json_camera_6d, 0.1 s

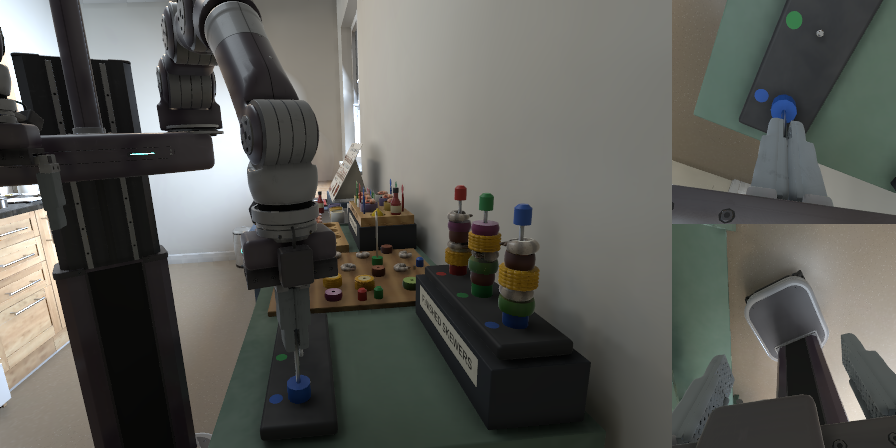R -419 0 463, 4 97 23, -94 12 -32, 94. L -47 127 413, 4 97 24, 95 -11 29, 4. Base. Camera 317, -4 -97 -23
{"right": {"position": [-0.419, 0.000, 0.463], "rotation": [0.338, 0.199, -0.920, -0.940, 0.118, -0.320], "gripper": 0.094}, "left": {"position": [-0.047, 0.127, 0.413], "rotation": [-0.312, -0.214, 0.926, 0.949, -0.110, 0.295], "gripper": 0.004}, "base": [0.000, 0.000, 0.000]}

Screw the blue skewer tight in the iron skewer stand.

{"right": {"position": [-0.420, 0.000, 0.463], "rotation": [0.338, 0.199, -0.920, -0.940, 0.117, -0.320], "gripper": 0.094}, "left": {"position": [-0.046, 0.127, 0.412], "rotation": [0.187, -0.239, 0.953, 0.982, 0.010, -0.190], "gripper": 0.000}, "base": [0.000, 0.000, -0.001]}
